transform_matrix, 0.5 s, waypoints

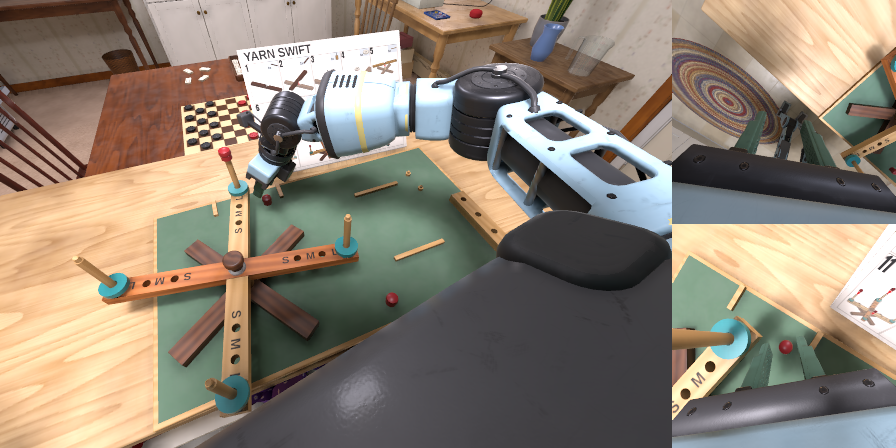R 664 -131 869, 35 25 -90, 59 -81 1, 35. L 339 336 1023, 0 -1 -100, 34 -94 1, 49. Base. Head -30 51. Camera 176 -38 1313, 54 -32 -78, -51 -86 0
right matrix: 0.726 0.589 0.354 0.664 0.534 -0.808 0.248 -0.131 0.432 0.009 -0.902 0.869; gripper: 0.035
left matrix: 0.939 0.345 0.002 0.339 0.345 -0.939 -0.008 0.336 -0.001 0.009 -1.000 1.023; gripper: 0.049
base: 0.000 0.000 0.000
head: -0.530 0.896

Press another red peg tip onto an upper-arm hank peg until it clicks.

right matrix: 0.722 0.596 0.352 0.665 0.541 -0.803 0.251 -0.130 0.432 0.009 -0.902 0.854
